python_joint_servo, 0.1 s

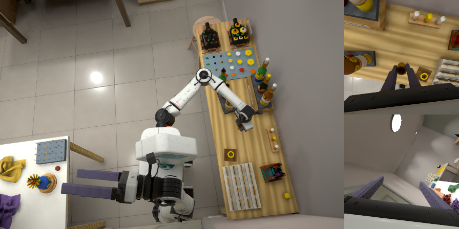R joints 156 -3 -14 31 10 69 -120, -105 -147 1023, -97 8 24, -20 36 -91, 128. L joints 105 47 -107 95 -80 83 71, 491 249 140, 1 0 -100, 41 -91 1, 31. Torso joints 311. Base. Camera 224 -209 1694, -10 33 -94, 99 0 -10
right.servo_j([2.720, -0.057, -0.252, 0.546, 0.166, 1.203, -2.101])
right.gripper.move(0.128)
left.servo_j([1.834, 0.814, -1.861, 1.667, -1.403, 1.453, 1.243])
left.gripper.move(0.031)
torso.move(0.311)
base.move(0.000, 0.000, 0.000)

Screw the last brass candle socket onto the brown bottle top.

right.servo_j([2.722, -0.058, -0.251, 0.542, 0.166, 1.205, -2.101])
left.servo_j([1.916, 0.920, -1.879, 1.700, -1.368, 1.517, 1.186])
left.gripper.move(0.000)
